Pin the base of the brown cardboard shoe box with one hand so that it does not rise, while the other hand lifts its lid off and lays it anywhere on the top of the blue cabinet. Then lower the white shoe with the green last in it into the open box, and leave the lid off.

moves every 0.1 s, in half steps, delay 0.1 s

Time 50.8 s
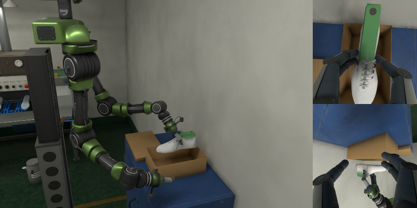C522 R515694488539552576409513538078t500452646i512547647m488547646e412650507 L539679552545587521531507405038t500532644i512478646m488474647e428641588

L496594502
L494600501
L496602500
L496598500
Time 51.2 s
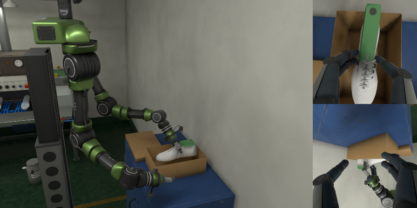C522 R515694488539552576409513538078t500452646i512547647m488547646e412650507 L539694552545587521531507405038t500532644i512478646m488474647e428641588

L496586500
L494572501
L494554501
L494538501
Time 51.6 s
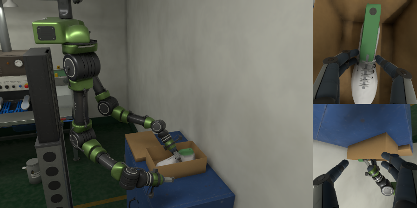C522 R515694488539552576409513538078t500452646i512547647m488547646e412650507 L539709552545587521531507405038t500532644i512478646m488474647e429640588

L497522501
L497512501
L494508501
hold
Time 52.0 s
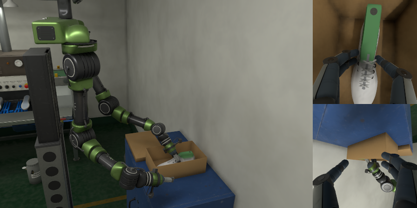C522 R515694488539552576409513538078t500452646i512547647m488547646e412650507 L540712552546586521531507405038t500532644i512479646m488474646e431639587

hold
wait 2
L495510508t500480495i500512496m500517494
Lt500493499i500504499m500506499
Lt500501500i500499500m500499500
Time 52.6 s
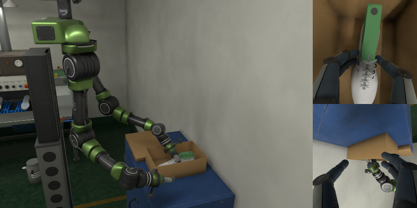C522 R515694488539552576409513538078t500452646i512547647m488547646e412650507 L540712551546586521531506405038t500532644i512479646m488475646e431639587

L494510506t500502500i500498500m500498500
Lt500502500i500497500m500497500
Lt500502500i500496500m500496500
Lt500510500i500480500m500485500
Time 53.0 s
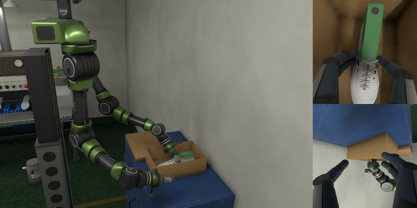C522 R515694488539552576409513538078t500452646i512547647m488547646e412650507 L540713552546586521531506405046t500537645i512476646m488472646e431639587

L493502503t500514500i500477500m500482500
Lt500513500i500484500m500487500
Lt500503500i500494500m500495500
L496496502t500496500
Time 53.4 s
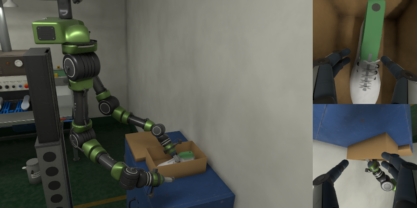C522 R515694488539552576409513538078t500452646i512547647m488547646e412650507 L539714552546586521531507405076t500549645i512457646m488456646e431639587

L497488501m500501500
L496474500
L494452498
L489434498
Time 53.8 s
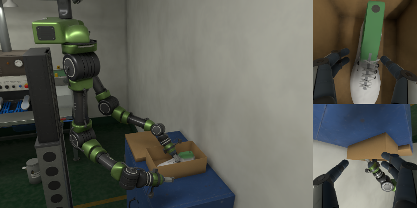C522 R515694488539552576409513538078t500452646i512547647m488547646e412650507 L539713552546586521531507405073t500546645i512456646m488456646e430639587

L488420497
L487412499
L487400499
L488388500
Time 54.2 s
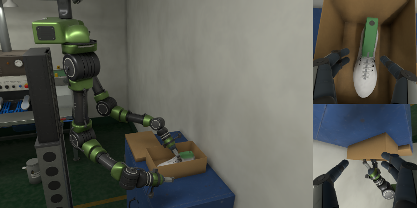C522 R515694488539552576409513538078t500452646i512547647m488547646e412650507 L538702551546586521531506405072t500546645i512456646m488456646e427641588

L481374500
L470368502
L455368504
L446376506
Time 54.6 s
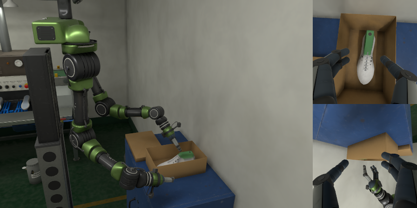C522 R515694488539552576409513538078t500452646i512547647m488547646e412650507 L536683551546586521531506405072t500546645i512456646m488456646e425643589

L449402505
L459430505
L476460504
hold
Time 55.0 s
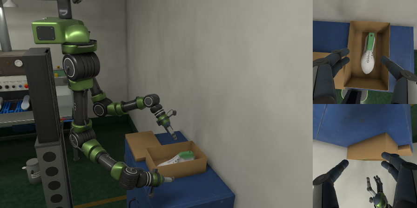C522 R515694488539552576409513538078t500452646i512547647m488547646e412650507 L528666551546586521531506405072t500546645i512456646m488456646e422644589

hold
hold
hold
hold
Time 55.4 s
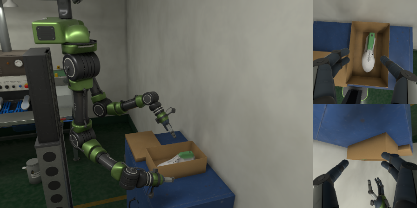C522 R515694488539552576409513538078t500452646i512547647m488547646e412650507 L527664552546586521531507405072t500546645i512456646m488456646e421644589

hold
hold
hold
L497498501
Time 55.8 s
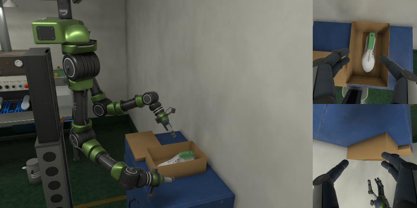C522 R515694488539552576409513538078t500452646i512547647m488547646e412650507 L527664552546586521531507405072t500546645i512456646m488456646e421644589

hold
hold
hold
hold
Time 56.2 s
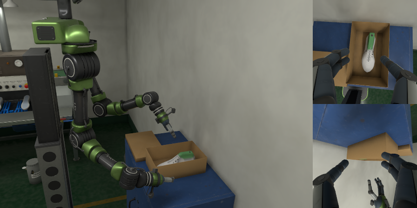C522 R515694488539552576409513538078t500452646i512547647m488547646e412650507 L527664552546586521531507405072t500546645i512456646m488456646e421644589

done
